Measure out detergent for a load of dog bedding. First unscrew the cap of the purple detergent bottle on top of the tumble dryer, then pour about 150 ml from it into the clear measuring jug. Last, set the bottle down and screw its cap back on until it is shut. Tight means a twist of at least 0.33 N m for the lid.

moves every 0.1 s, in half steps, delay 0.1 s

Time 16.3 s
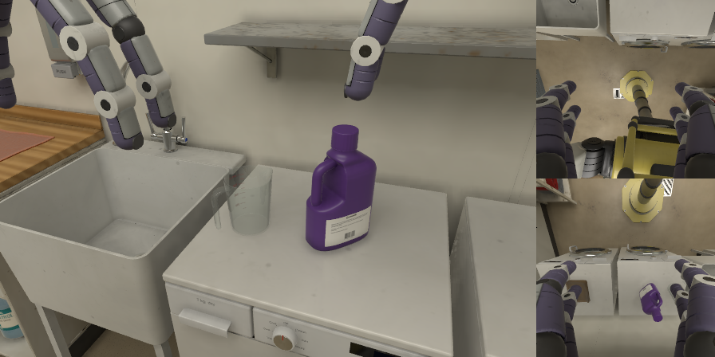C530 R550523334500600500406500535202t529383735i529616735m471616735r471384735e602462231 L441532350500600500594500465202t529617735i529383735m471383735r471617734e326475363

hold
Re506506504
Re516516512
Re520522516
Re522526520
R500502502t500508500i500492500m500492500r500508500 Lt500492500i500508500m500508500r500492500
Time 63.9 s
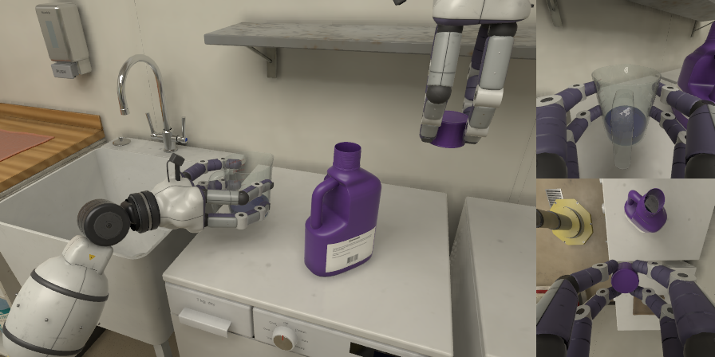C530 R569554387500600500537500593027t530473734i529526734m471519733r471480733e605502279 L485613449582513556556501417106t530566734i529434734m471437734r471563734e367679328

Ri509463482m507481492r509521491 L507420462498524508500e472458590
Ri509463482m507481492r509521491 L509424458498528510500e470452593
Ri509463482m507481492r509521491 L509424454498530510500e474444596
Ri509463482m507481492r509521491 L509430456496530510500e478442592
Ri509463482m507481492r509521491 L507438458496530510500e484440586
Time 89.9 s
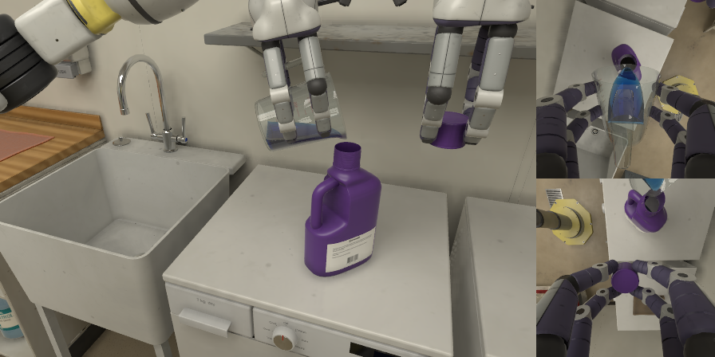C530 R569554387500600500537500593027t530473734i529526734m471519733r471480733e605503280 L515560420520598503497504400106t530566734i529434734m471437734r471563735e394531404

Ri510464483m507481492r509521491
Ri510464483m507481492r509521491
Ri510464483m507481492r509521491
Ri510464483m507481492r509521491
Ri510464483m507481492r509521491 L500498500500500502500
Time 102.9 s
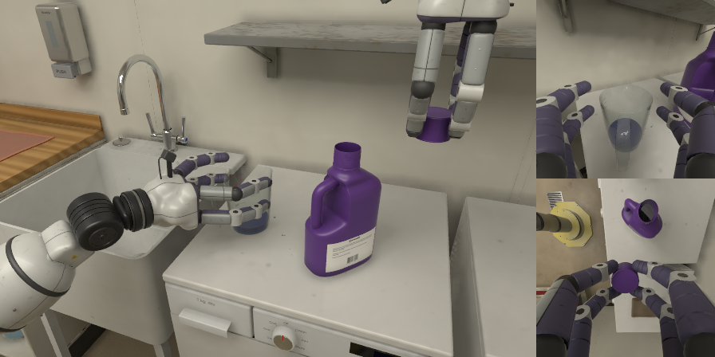C530 R563554394499600499537501593027t530473734i529526734m471519733r471480733e597503286 L479610450578511562562499422148t529587735i529413735m471413735r471587735e322656348

R461500547t497528488i510459480m507475489r509527488 L463432465e462474509
R461502549t496531485i509455476m507470486r508531485 L471444457e468478503
R463502547t496533484i509452475m507468485r508534484 L487454452500504498500
R465500545i509453476m507468485r508534484 L515468446502506496500
R465500545i509453476m507468485r508533484 L537482441504508496500
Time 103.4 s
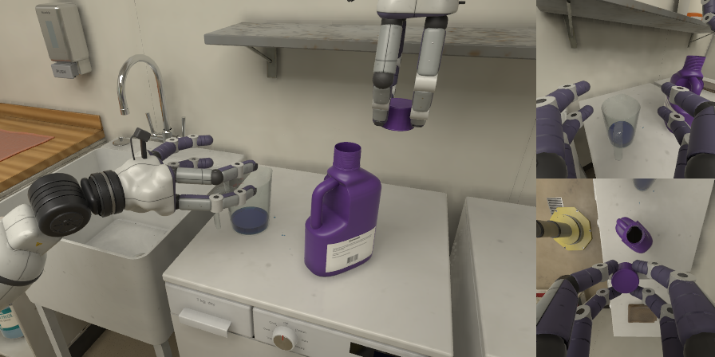C530 R553554407499600499537502593026t530474734i529526734m471519733r471481733e579505298 L474596437580509560560500420149t529587735i529413735m471413735r471588735e316652349

R469500541i509453476m507468485r509533484 L557494437504508496500
R475500534i509453476m507468485r509533484 L569500435502510494500
R484500524i509453475m507468485r509533484 L577500433502510494500
R490500518i510453475m507468485r509533484 L575500431504512494500t500499500i500502500m500502500r500498500
R494500510i510454476m507469486r509532485 L573502433502512494500
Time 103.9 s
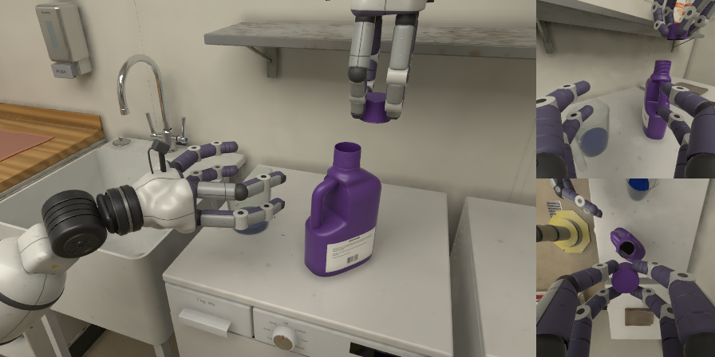C530 R547554415499600499537501593026t530474734i529526734m471519733r471481733e565507305 L493594420584504554554500416148t529587735i529413735m471413735r471587735e332662346

Rt496531486i510455478m507471487r509530486 L569504437502510496500t500497500i500502500
Rt497528488i510459480m507475489r509526488 L565502443502510496500i500503500m500503500r500497500e564536477
Rt497523490i510465484m507481492r509520491 L555500451502510496500t501500500i500501500m500501500r500499500e575546457
Ri510465484m507480492r509521491 L539502465t501500500i500503500m500502500r500498500e561536461
R500500500502500500500i510465484m507480492r509521491 L524502478500504498500t500494501i500510501m500510501r500490501e530516481
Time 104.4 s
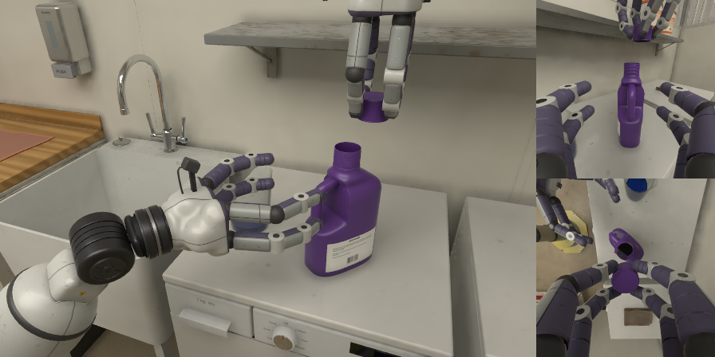C530 R547554415500600500537500593027t530473734i529526734m471519733r471481733e565507305 L508595405588501548548500412144t530585735i529416735m471415735r471585735e351673337

Ri510464483m507480492r509521491 L512500490t499500500i500501500m500501500r500499500e508504494
R500500500i510464483m507480492r509521491 Lt500494500i500508500m500508500r500492500
Ri510464483m507480492r509521491 L500500500t500500499i500497499m500497499r500502499
Ri510464483m507480492r509521491
Ri510464483m507480492r509521491 Lt500502500i500496500m500496500r500504500
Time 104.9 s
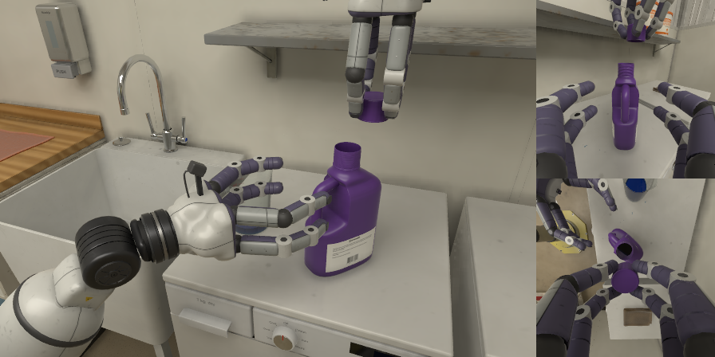C530 R547554415500600500537500593027t530473734i529526734m471519733r471481733e566507304 L510595404588500547547500412135t529581734i529420734m471420734r471580734e352674336

Ri510464483m507480492r509521491
Ri510464483m507480492r509521491
R500500502i510464483m507480492r509521491
Ri510464483m507480492r509521491
Ri510464483m507480492r509521491
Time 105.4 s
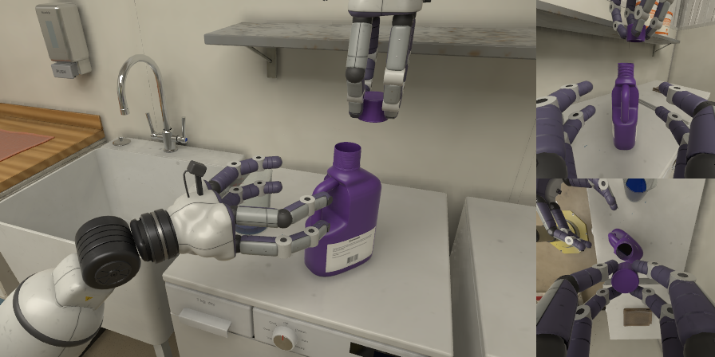C530 R547554415500600500537500593027t530473734i529526734m471519733r471481733e566507304 L510595404588500547547500412138t529582735i529418735m471418735r471582735e352673337

Ri510464483m507480492r509521491
R500500500i510464483m507480492r509521491
Ri510464483m507480492r509521491
Ri510464483m507480492r509521491
Ri510464483m507480492r509521491
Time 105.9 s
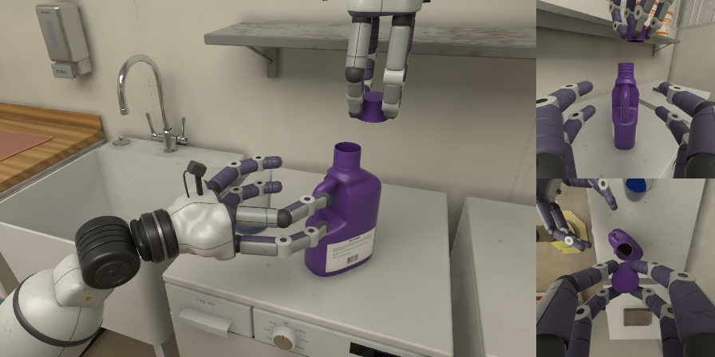C530 R547554415500600500537500593027t530473734i529526734m471519733r471481733e566507305 L510595404588500547547500412138t529582735i529418735m471418735r471582735e352673337

Ri510464483m507480492r509521491
Ri510464483m507480492r509521491
Ri510464483m507480492r509521491
Ri510464483m507480492r509521491
Ri510464483m507480492r509521491
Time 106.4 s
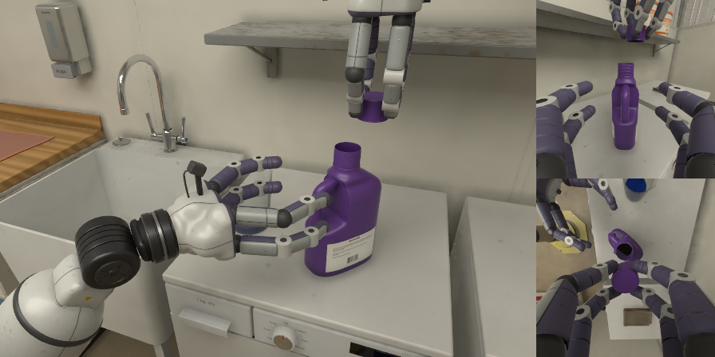C530 R547554415500600500537500593027t530473734i529526734m471519733r471481733e566507304 L510595404588500547547500412138t529582735i529418735m471418735r471582735e352673337

Ri510464483m507480492r509521491
Ri510464483m507480492r509521491
Ri510464483m507480492r509521491
Ri510464483m507480492r509521491
Ri510464483m507480492r509521491
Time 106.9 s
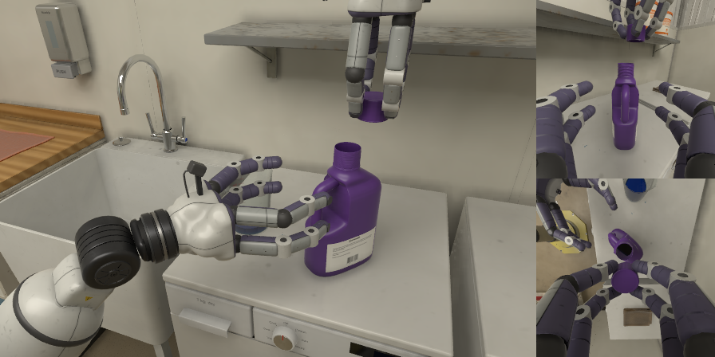C530 R547554415500600500537500593027t530473734i529526734m471519733r471481733e566507304 L510595404588500547547500412138t529582735i529418735m471418735r471582735e352673337

Ri510464483m507480492r509521491
Ri510464483m507480492r509521491
Ri510464483m507480492r509521491
Ri510464483m507480492r509521491
Ri510464483m507480492r509521491
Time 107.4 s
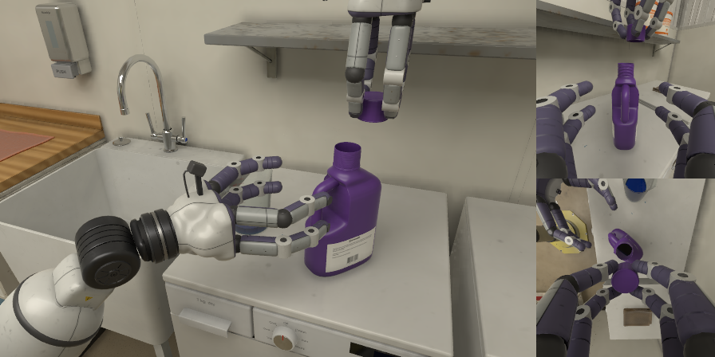C530 R547554415500600500537500593027t530473734i529526734m471519733r471481733e566507304 L510595404588500547547500412138t529582735i529418735m471418735r471582735e352673337

Ri510464483m507480492r509521491
Ri510464483m507480492r509521491
Ri510464483m507480492r509521491
Ri510464483m507480492r509521491
Ri510464483m507480492r509521491
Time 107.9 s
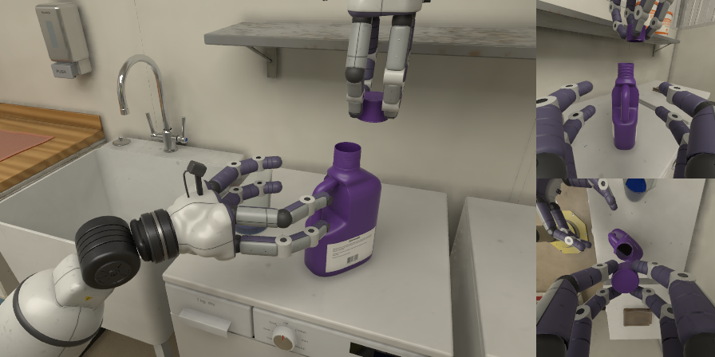C530 R547554415500600500537500593027t530473734i529526734m471519733r471481733e566507304 L510595404588500547547500412138t529582735i529418735m471418735r471582735e352673337

Ri510464483m507480492r509521491
Ri510464483m507480492r509521491
Ri510464483m507480492r508521491
Ri510464483m507480492r508521491
Ri510464483m507480492r508521491
